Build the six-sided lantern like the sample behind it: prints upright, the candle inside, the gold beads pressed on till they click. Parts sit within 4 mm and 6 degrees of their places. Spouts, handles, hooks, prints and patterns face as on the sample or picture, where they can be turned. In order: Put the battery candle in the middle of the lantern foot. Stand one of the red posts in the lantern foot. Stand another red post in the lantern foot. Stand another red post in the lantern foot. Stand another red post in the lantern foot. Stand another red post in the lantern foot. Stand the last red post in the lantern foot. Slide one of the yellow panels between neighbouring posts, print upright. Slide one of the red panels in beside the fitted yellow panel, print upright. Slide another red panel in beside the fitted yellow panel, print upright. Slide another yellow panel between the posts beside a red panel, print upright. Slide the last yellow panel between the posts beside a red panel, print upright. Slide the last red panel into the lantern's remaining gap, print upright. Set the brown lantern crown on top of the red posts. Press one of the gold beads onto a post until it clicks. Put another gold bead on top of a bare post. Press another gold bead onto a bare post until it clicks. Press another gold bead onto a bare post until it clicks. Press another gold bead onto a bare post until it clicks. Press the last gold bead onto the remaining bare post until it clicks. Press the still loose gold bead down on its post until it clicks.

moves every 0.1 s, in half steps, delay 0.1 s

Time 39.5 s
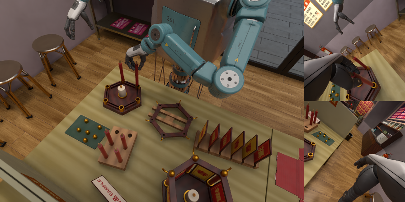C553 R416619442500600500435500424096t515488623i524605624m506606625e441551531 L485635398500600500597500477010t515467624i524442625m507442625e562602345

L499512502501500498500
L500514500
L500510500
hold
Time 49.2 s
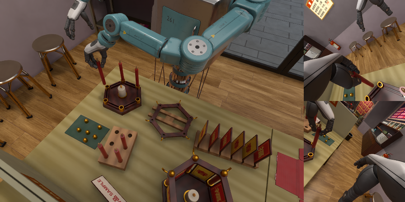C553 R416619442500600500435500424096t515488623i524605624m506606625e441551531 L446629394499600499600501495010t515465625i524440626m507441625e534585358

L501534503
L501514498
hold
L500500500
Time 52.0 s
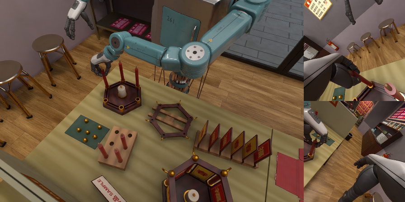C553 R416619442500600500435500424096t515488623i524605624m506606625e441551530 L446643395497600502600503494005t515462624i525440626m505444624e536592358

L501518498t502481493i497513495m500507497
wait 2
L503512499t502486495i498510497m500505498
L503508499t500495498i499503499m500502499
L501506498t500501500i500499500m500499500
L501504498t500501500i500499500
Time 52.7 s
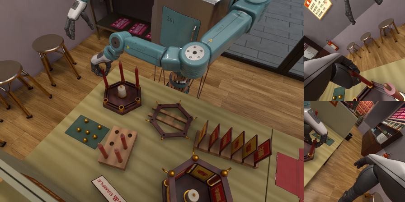C553 R416619442500600500435500424096t515488623i524605624m506606625e441551530 L446643395497600502600503494007t515464624i525439626m505443624e536592358

L501500498t500501500i500498500m500498500
L500494500t500502500i500498500m500497500
L500478500t500506500i499495499m500493500
L500460500t500509500i499492499m500490501
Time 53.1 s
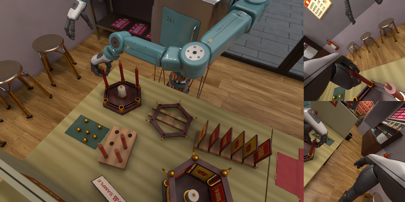C553 R416619442500600500435500424096t515488623i524605624m506606625e441551531 L446642395498600502600502494014t515467624i525436626m505440624e536591358

L501442498t500508500i499495500m501492501e497464489
L503430492e499456485
L513438466i500501500
L525458437
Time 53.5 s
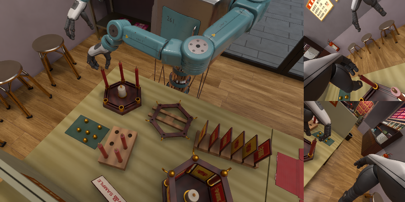C553 R416619442500600500435500424096t515488623i524605624m506606625e441551531 L448629392498600502600503495028t515474624i524431625m506432625e537583354

L533482412
L538500399
L539508395499500497500
L539508395e557496462
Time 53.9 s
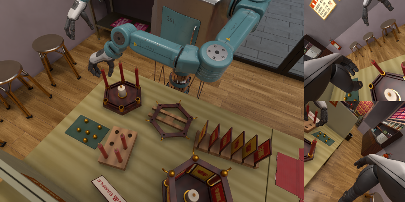C553 R416619442500600500435500424096t515488623i524605624m506606625e441551530 L456627371498600502600502494028t515474624i524432625m506432625e549583344

L539508395e556494466
L540510393
L541510394498500499500
L541510396
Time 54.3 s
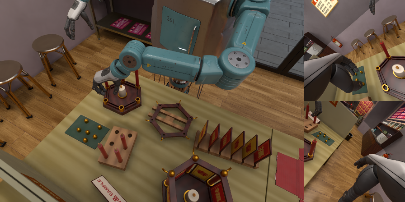C553 R416619442500600500435500424096t515488623i524605624m506606625e441551531 L464629349498600501600502494028t515474624i524432625m506432625e561583338

L538508397499498497500
L539508395
L538508397498500499500
L537508401
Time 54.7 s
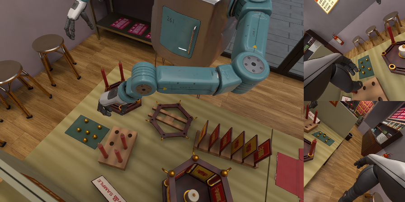C553 R416619442500600500435500424096t515488623i524605624m506606625e441551531 L473630326499600501600501495028t515474624i524432625m506432625e568584335

L530506423498500499500
L519506449
L508502475
hold
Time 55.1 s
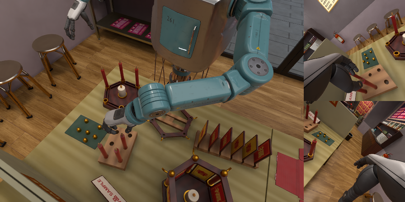C553 R416619442500600500435500424096t515488623i524605624m506606625e441551531 L478632314500600500600501495028t515474624i524432625m506432625e569584335

hold
hold
hold
L500516500e498498499
L500532500501500498500
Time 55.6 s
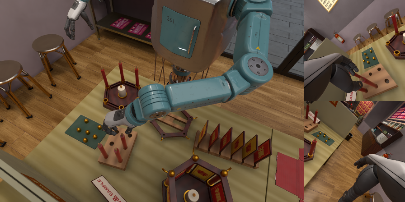C553 R416619442500600500435500424096t515488623i524605624m506606625e441551531 L478633314500600500600500495028t515474624i524432625m506432625e569584335

L500548500
L500558500
L500552500
L500538500
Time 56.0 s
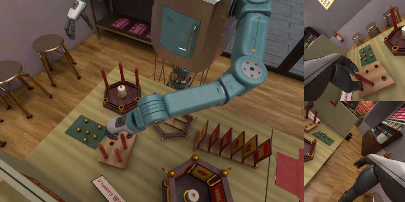C553 R416619442500600500435500424096t515488623i524605624m506606625e441551531 L478643314500600500600500495028t515474624i524432625m506432625e567588337

L500522500
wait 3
L500500500
hold
hold
Lt500495500i500504500m500505500
hold
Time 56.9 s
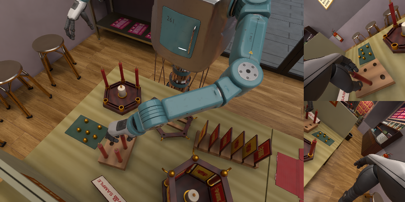C553 R416619442500600500435500424096t515488623i524605624m506606625e441551531 L478646314500600500600500495027t515474624i524432625m506432625e567590338

Li500504500m500505500
Lt500496500i500504500m500505500
Li500504500m500505500
Lt500497500i500505500m500505500
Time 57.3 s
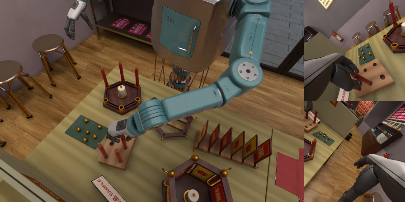C553 R416619442500600500435500424096t515488623i524605624m506606625e441551531 L478646314500600500600500495015t515468624i524437625m506439625e567590338

Lt500496500i500505500m500505500
Lt500496500i500505500m500505500
Lt500501500i499500500m500505500
Lt500498499i499502499m500501499
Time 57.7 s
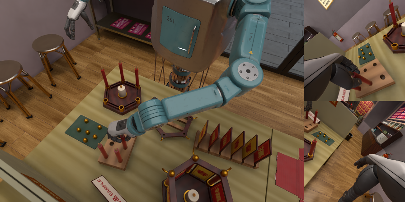C553 R416619442500600500435500424096t515488623i524605624m506606625e441551531 L478646314500600500600500495009t515467625i525441626m506444626e567590338

Lt501496499
hold
L500492500
L500478500
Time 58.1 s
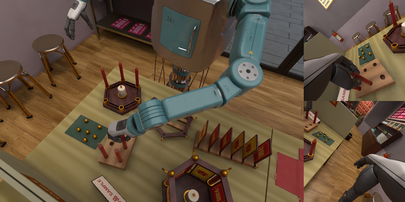C553 R416619442500600500435500424096t515488623i524605624m506606625e441551530 L478646314500600500600500495009t515467624i524441625m506444625e567590337

L500456500
L501436503
L501426511
L503424522
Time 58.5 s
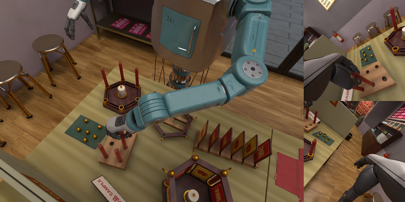C553 R416619442500600500435500424096t515488623i524605624m506606625e441551531 L478635315500600500600500495009t515467625i524441626m506444625e569584335

L507432542e523464487
L510446564
L513466580
L516488592500502500500
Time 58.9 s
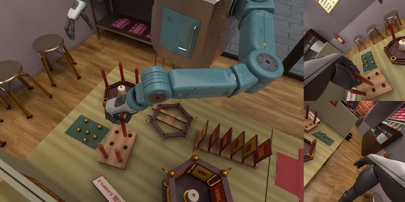C553 R416619442500600500435500424096t515488623i524605624m506606625e441551531 L479622325500600500600500495009t515467625i524441626m506444625e574579333

L516502598
L515508602
L515508602
L515506602t499497499e496500501
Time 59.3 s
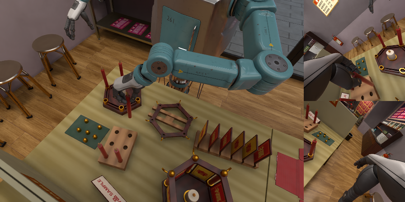C553 R416619442500600500435500424096t515488623i524605624m506606625e441551531 L483623346500600499600500494009t515467625i524441626m506444625e577580333

L517508602
L517510601
L513522587
L510542564
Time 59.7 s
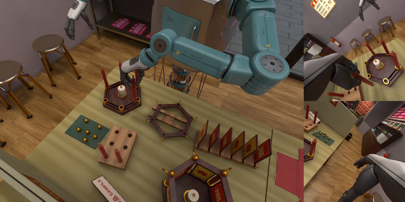C553 R416619442500600500435500424096t515488623i524605624m506606625e441551531 L486624368500600499600500494009t514467624i524441625m506444625e574582334

L506550540
L503546518
L501530504
L501514498
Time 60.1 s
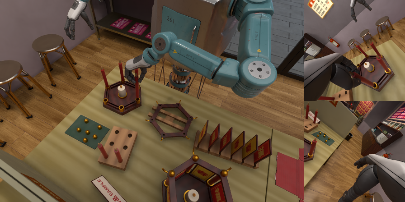C553 R416619442500600500435500424096t515488623i524605624m506606625e441551531 L487634375500600500600500494009t514467624i524441625m506444625e573588335

hold
hold
L500500500
hold
hold
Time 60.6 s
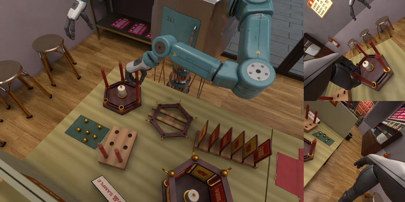C553 R416619442500600500435500424096t515488623i524605624m506606625e441551531 L487635375500600500600500494009t514467624i524441625m506444625e574588335

L498504499503500499500t501497499
L498510499504500499500
L498514499504500499500
L501514498
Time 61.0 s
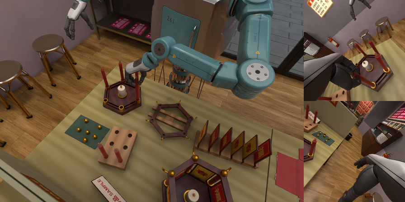C553 R416619442500600500435500424096t515488623i524605624m506606625e441551531 L487637375501600502600499494009t514467624i524441625m506444625e574589335

L500510500
hold
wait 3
L500504500t501493498i499504499m500502499
L501506498t502488497i499507498m500505498
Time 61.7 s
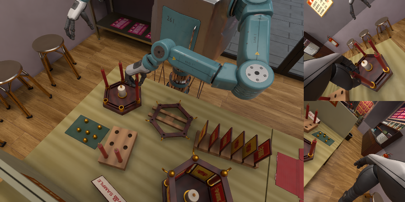C553 R416619442500600500435500424096t515488623i524605624m506606625e441551531 L487638375501600502600499494009t514466624i524441625m506444625e574590336

L501512498t502484495i499509497m500507497
L500520500t502483494i498510497m499507497
L500526500t503481493i498511496m499507497
L502528501t503481493m499508497
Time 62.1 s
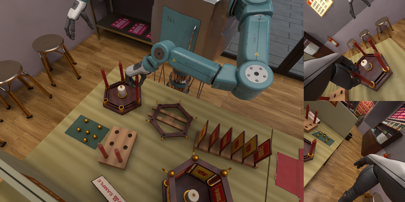C553 R416619442500600500435500424096t515488623i524605624m506606625e441551531 L487640375501600502600500494006t515464624i525441626m506446624e574592336

L503526499i497513495m500506497e502506501
L501524498m500504498
L501518498i496514495m500501500
L503518499
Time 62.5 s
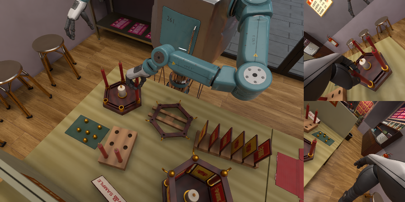C553 R416619442500600500435500424096t515488623i524605624m506606625e441551530 L486643375500600502600500494002t514462623i525440626m506450622e574592336

hold
hold
hold
L505510497
L508504496
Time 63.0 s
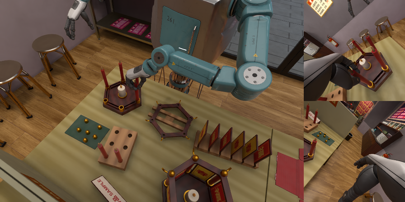C553 R416619442500600500435500424096t515488623i524605624m506606625e441551530 L487643375500600502600500494002t514462623i525440626m506450623e575592336

Li496516494m500499500
L503504499
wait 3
Lt502492497i498508497
L501502498t501500500i500501500
Lt500501500i500499500m500499500
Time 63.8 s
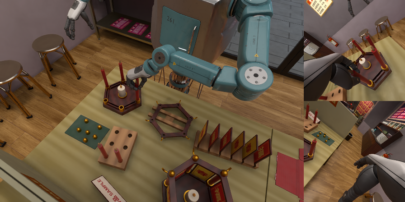C553 R416619442500600500435500424096t515488623i524605624m506606625e441551531 L487643374500600502600500494003t514463623i525439626m505450623e575592336

L500500500t500502500i500499500m500498500
L500498500t500502500i499499499m500497500
L500494500t500503500i499498500m500496501
L500480500t500509501i500493500m500486502
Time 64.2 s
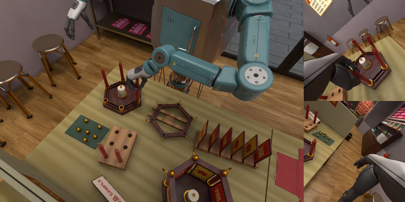C553 R416619442500600500435500424096t515488623i524605624m506606625e441551531 L488643374501600502600499494008t514465623i525436626m505447623e575592336

L500462500i499493499m501482502
L500442500t501507501i499497499m501488501
L499428497
L492424480
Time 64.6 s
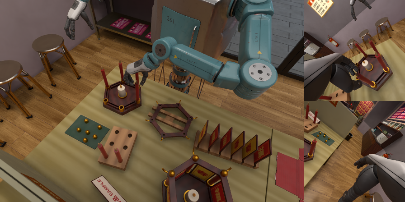C553 R416619442500600500435500424096t515488623i524605624m506606625e441551531 L487632374501600502600500494027t515474624i524431625m506431625e574586334

L485434463500498500500m500500501
L479458449500486500500
L475484437500472500500e494482498
L467504422498466499500
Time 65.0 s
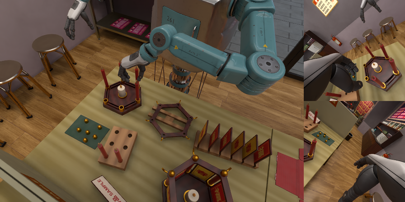C553 R416619442500600500435500424096t515488623i524605624m506606625e441551531 L483622364501600503600499504028t515474624i524431625m506431626e574580333

L461512407498466499500
L459518402498466499500
L459518400497466501500
L459518400497468501500
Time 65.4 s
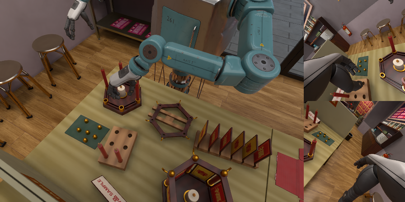C553 R416619442500600500435500424096t515488623i524605624m506606625e441551531 L475625343501600502596499529028t515474624i524431625m506431626e569581334

L458516398497468501500e465498511
L457516400497466501500e453496516
L457516400497466501500e449496521
L459518402497468501500
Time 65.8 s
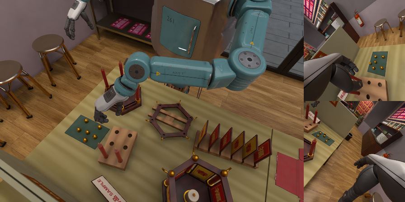C553 R416619442500600500435500424096t515488623i524605624m506606625e441551530 L466629322500600502586499552028t515474624i524431625m506431626e560580338

L461516407497470501500
L469512429498476499500
L480508453498484499500
L489504477
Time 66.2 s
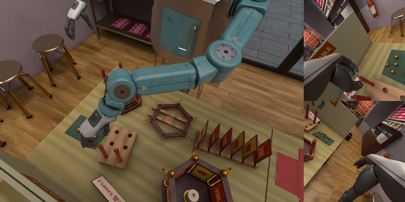C553 R416619442500600500435500424096t515488623i524605624m506606625e441551531 L460631306501600502575498566028t515474624i524431625m506431626e547580345

L496502492497498501500
hold
hold
hold
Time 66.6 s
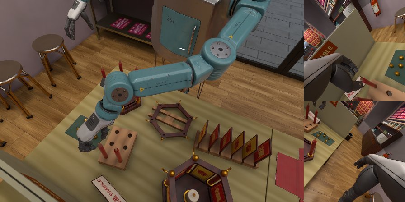C553 R416619442500600500435500424096t515488623i524605624m506606625e441551530 L460631305500600501574500567028t515474624i524431625m506431626e546580345

L499514497
L499532496497500501500
L499550497
L501558498
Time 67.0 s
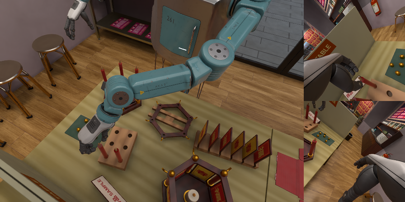C553 R416619442500600500435500424096t515488623i524605624m506606625e441551531 L459638304500600499574501567028t515474624i524431625m506431626e546583347

L500552500
L498538499
L498522499
hold
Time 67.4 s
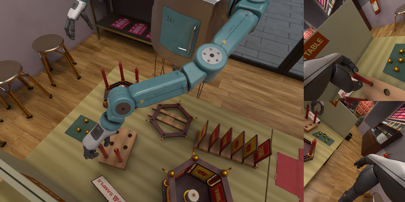C553 R416619442500600500435500424096t515488623i524605624m506606625e441551531 L459646304500600500574501567028t515474624i524431625m506431626e544587349

hold
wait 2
Lt500495500i500504500m500506500
hold
Lt500495500i500504500m500506500
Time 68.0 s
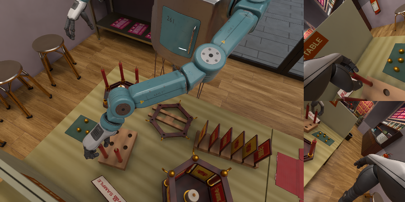C553 R416619442500600500435500424096t515488623i524605624m506606625e441551531 L459646304500600499575501567021t515471624i524434625m506436626e544587349

Lt500496500i500504500m500506500
Lt500496500i500504500m500506500
Lt500496500i500504500m500506499
Lt500496500i500505500m500506499
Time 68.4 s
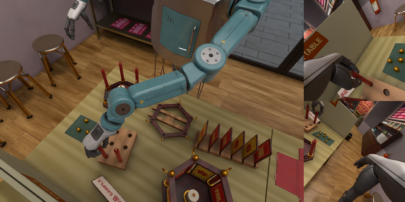C553 R416619442500600500435500424096t515488623i524605624m506606625e441551531 L459646304500600499575501567011t515467624i524439625m506443626e544587349

Lt500501500i500505500m500506500
Lt500497499i499501500m500501500
hold
L500492500
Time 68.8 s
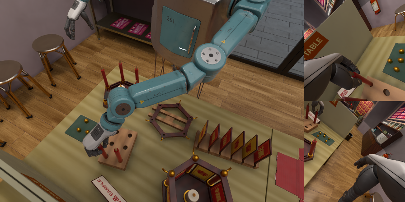C553 R416619442500600500435500424096t515488623i524605624m506606625e441551531 L459646304500600499575501567010t515467625i524440626m506445626e544587349

L502474501i500500499m500500499
L499452502
L499432504
L498422514e513458481
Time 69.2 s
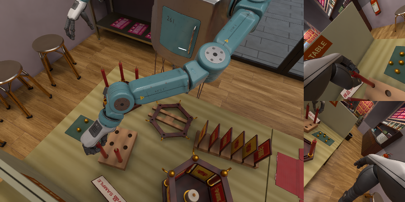C553 R416619442500600500435500424096t515488623i524605624m506606625e441551531 L459637305500600499574501567010t515466624i524439625m506444625e546583347

L495420528
L494432551501502498500
L488452576501506498500
L484474592500508500500
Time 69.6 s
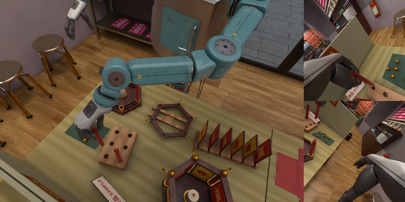C553 R416619442500600500435500424096t515488623i524605624m506606625e441551531 L457623315500600499576501565010t515466624i524439625m506444625e548576344

L483492602502508501500
L482504606502508501500
L481506608501510498500e481502513
L483506608501510498500e478498516
